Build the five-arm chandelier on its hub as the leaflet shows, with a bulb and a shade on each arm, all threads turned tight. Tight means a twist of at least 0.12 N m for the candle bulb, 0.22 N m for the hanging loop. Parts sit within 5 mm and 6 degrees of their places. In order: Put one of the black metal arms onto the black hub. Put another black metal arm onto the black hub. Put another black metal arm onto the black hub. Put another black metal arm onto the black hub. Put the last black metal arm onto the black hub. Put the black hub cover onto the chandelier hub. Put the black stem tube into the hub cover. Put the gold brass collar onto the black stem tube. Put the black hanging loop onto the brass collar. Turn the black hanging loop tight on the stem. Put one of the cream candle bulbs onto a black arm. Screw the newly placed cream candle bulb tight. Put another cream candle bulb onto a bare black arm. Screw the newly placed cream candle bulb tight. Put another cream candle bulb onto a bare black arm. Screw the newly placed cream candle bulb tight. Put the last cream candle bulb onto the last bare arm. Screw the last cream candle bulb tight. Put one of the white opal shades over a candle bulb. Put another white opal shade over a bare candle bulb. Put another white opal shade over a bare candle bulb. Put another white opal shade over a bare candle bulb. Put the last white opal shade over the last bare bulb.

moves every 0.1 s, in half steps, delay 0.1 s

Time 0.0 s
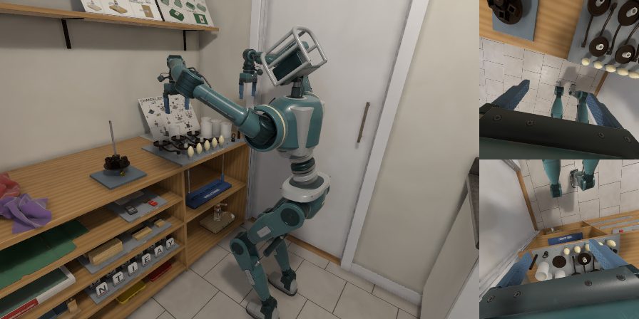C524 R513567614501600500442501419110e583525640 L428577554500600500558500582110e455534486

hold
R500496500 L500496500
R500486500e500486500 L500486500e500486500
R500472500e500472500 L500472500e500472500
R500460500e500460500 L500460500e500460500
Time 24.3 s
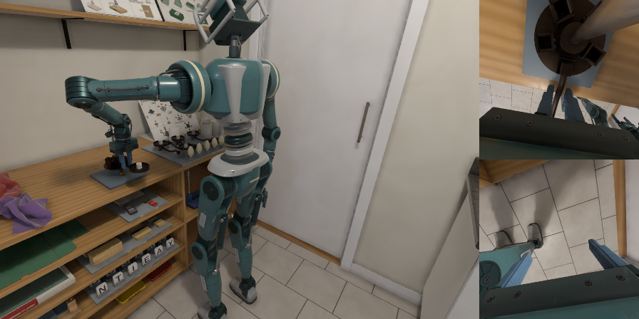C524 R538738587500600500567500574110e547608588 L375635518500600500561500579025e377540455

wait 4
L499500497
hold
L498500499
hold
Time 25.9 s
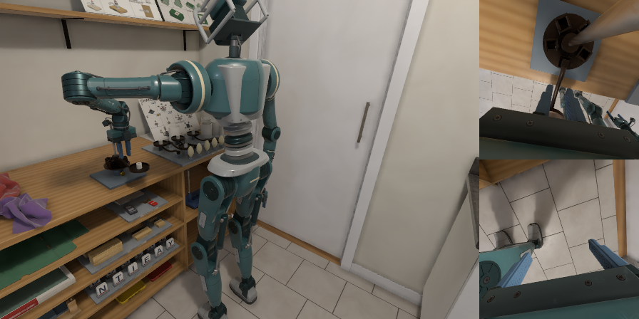C524 R538738587500600500567500574110e547608588 L375619519500600500552500585025e379535451

L525494572500414500500e478492574
L532506589500404500500
L536512595500400500500
L536516600500398500500
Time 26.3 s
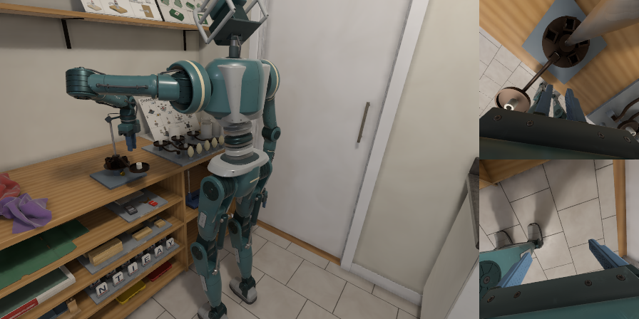C524 R538738587500600500567500574110e547608588 L381618535500600500493500600025e374535469

L536516600500400500500
L537516598502400501500e503514604
L538514601502398501500e511514601
L536514600502400501500e518518596
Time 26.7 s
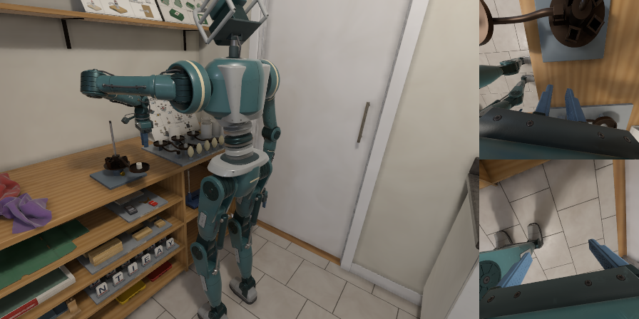C524 R538738587500600500567500574110e547608588 L388622556500600499428500569025e375538491

L536516600502400501500e525522599
L536516600502398501500e532522594
L537514598500400500500e539524593
L535516597500400500500
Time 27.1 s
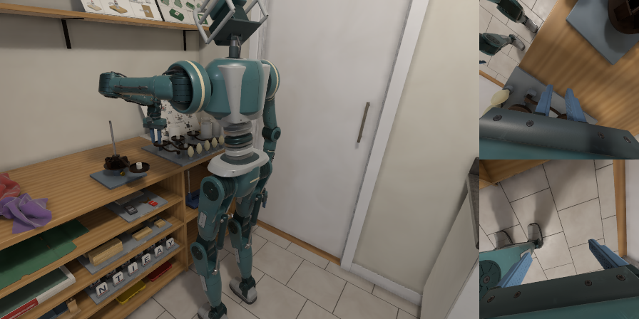C524 R538738587500600500567500574110e547608588 L396625577500600499400500502025e381543512

L534520594502400501500
L530522584502408501500
L523524567502418501500
L514524540502440501500
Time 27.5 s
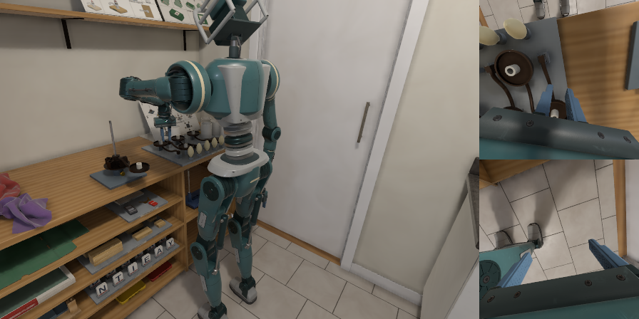C524 R538738587500600500567500574110e547608588 L403629596500600499422500438025e393549528

L505520518502464501500
L500512504500482500500
L499506502500492500500
L499502502
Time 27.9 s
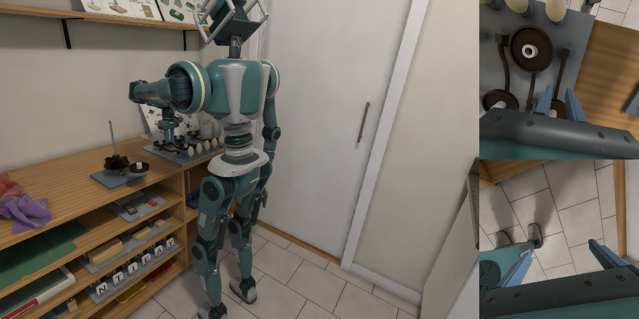C524 R538738587500600500567500574110e547608588 L404633600500600500439500421025e395551531

hold
hold
hold
L504508495
L511518492
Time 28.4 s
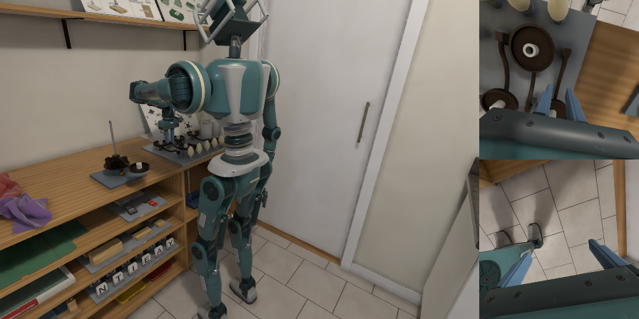C524 R538738587500600500567500574110e547608588 L404633600500600500440500420025e395552530

L517534488502498501500
L518548486
L512556488
L506556496
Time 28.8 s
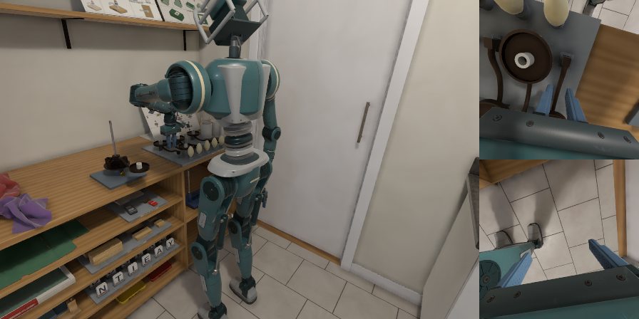C524 R538738587500600500567500574110e547608588 L407643597500600500440500420025e396557530

L500544500
L500530500
L500514500
hold
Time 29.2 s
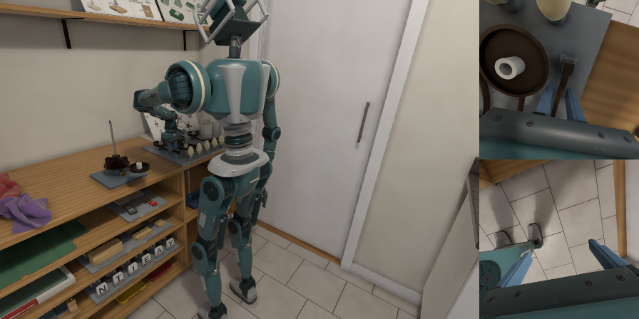C524 R538738587500600500567500574110e547608588 L408650597500600500440500420025e399561531

hold
L500500500500500500475
hold
hold
hold
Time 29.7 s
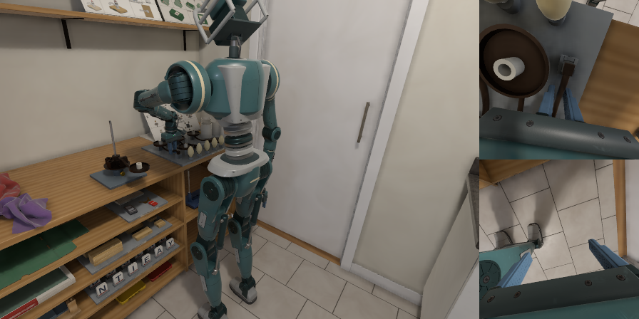C524 R538738587500600500567500574110e547608588 L407650597500600500440500420011e399561531

hold
hold
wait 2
L499484502
L499466502
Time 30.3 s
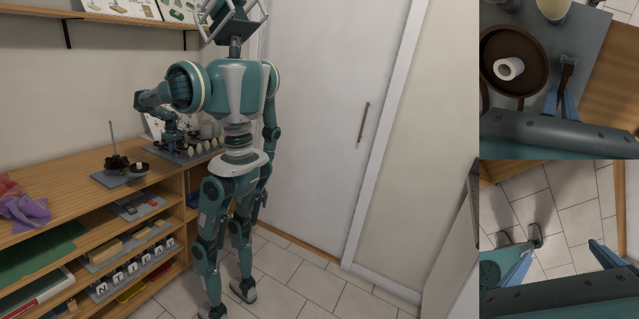C524 R538738587500600500567500574110e547608588 L408649597500600500440500420010e398560531

L498444499
L497432496
L480434490500494500500
L460448478500490500500
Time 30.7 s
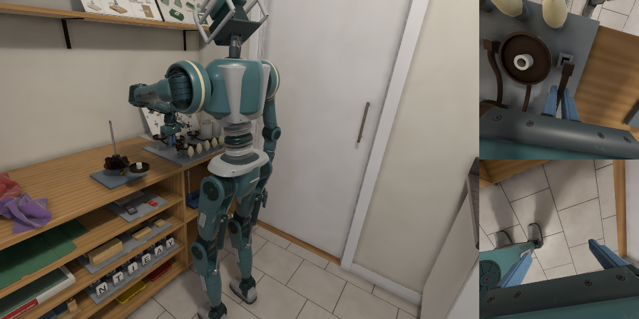C524 R538738587500600500567500574110e547608588 L406636596500600501442500419010e393553528

L431460460500484500500
L406466446500482500500
L391468440500480500500
L388472439500480500500e461474434
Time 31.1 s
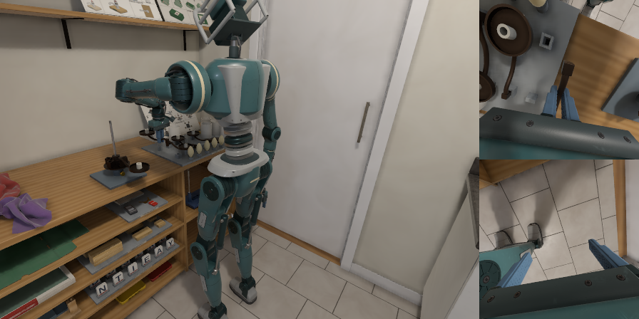C524 R538738587500600500567500574110e547608588 L388628586500600501452501412010e384547516

L388474439500480500500
L387476436499480502500
L387476436499480502500
L389474435500480500500
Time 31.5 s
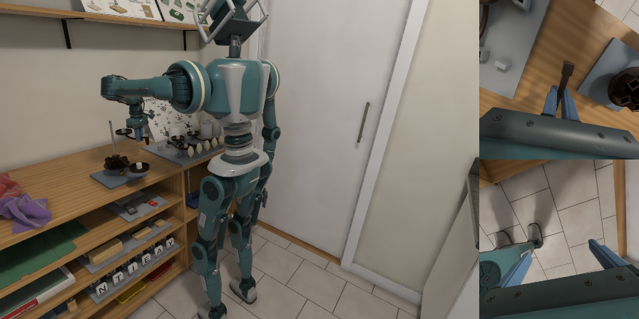C524 R538738587500600500567500574110e547608588 L364623572500600500466500406010e378544503

L394474430500480500500
L397474423499478502500
L410474412499478502500
L426476400499478502500
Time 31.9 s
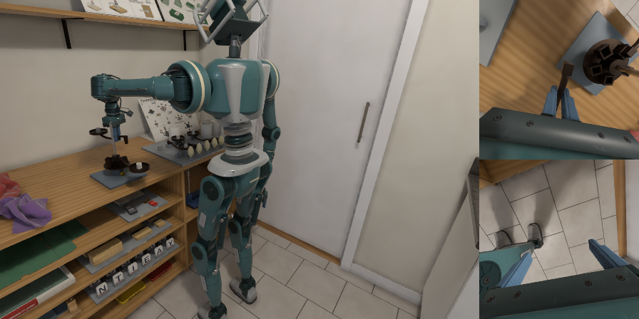C524 R538738587500600500567500574110e547608588 L343618556500600500481500402010e375542491

L453482390499480502500
L476492390500480500500
L491510418500484500500
L495528451500488500500
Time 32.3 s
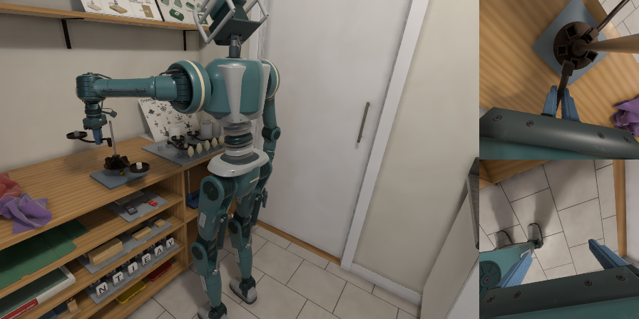C524 R538738587500600500567500574110e547608588 L336616534500600500495500400010e374540473

L499536479
L499532493e500504504
Re500500500 L500520500499500502500e500502509
L499508502
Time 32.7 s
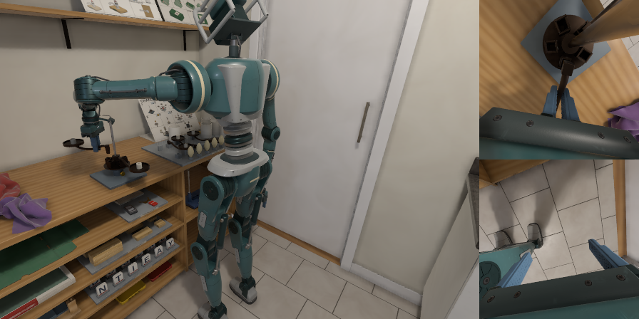C524 R538738586500600500567501574110e546608588 L336623531500600500498500400010e374542473

hold
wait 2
L498502499
L498506499
L496508498
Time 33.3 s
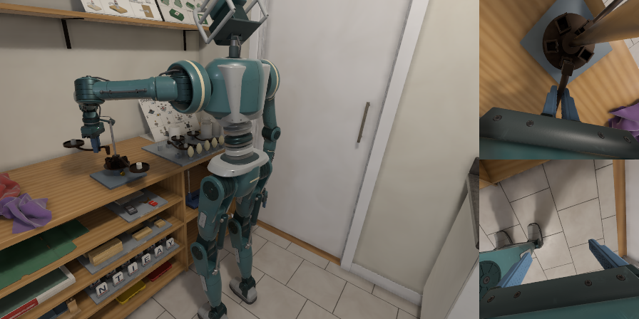C524 R538738587500600500567500574110e547608588 L336624531500600500498500400010e374542473

L496510498
L496510498
L498510499
L500510500
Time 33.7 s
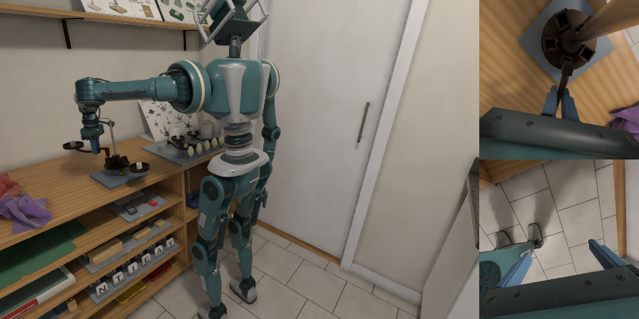C524 R538738587500600500567500574110e547608588 L335626531500600500498500400010e374543474

L500510500
L500512500
L500512500
L500510500
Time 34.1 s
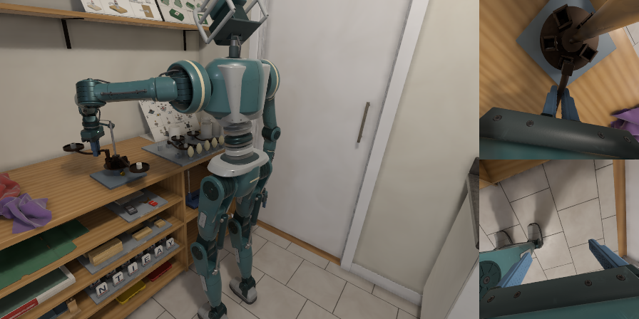C524 R538738587500600500567500574110e547608588 L335629531500600500498500400010e374545474

L500510500
L500510500
L500510500
L500510500
